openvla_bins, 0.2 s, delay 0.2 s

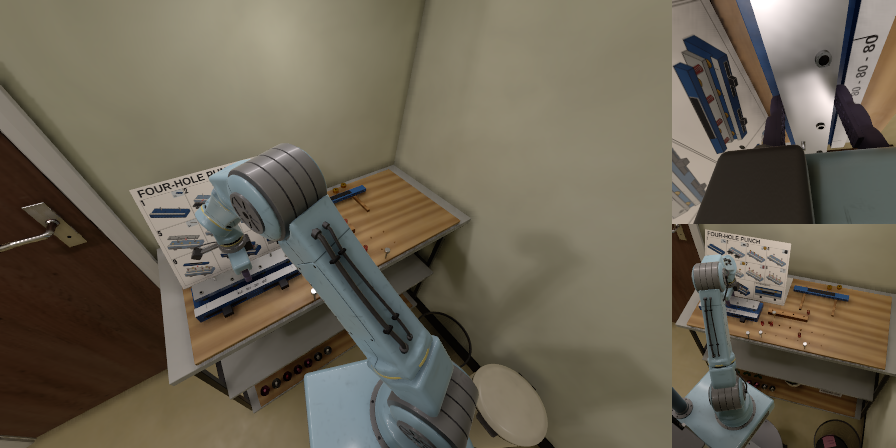R -272 117 696, 0 71 70, 52 60 -61, 47. Head -12 45. Camera 642, 0 -71 -71

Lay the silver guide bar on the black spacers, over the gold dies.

128 128 128 128 128 128 221 128 128
